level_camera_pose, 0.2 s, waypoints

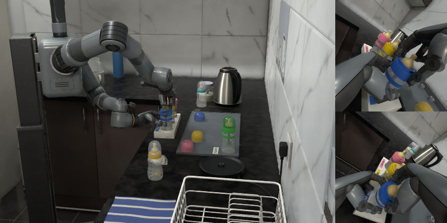R -16 612 1832, -1 100 0, 26 0 97, 48, tips 8 13 123, 26 77 125, 6 78 125, -14 43 57. L -17 661 1829, 95 26 -17, -18 0 -98, 48, tips 15 -16 123, 27 -80 125, 6 -81 126, -14 -43 56. Base. Camera 727, 0 32 95, 100 1 0
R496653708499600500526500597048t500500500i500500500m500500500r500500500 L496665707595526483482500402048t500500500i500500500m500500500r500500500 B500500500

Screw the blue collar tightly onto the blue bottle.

R497653708500600501517500599034t519545486i498479495m500477492r500499501 L496665707595526484483500401033t507459486i498525494m500525492
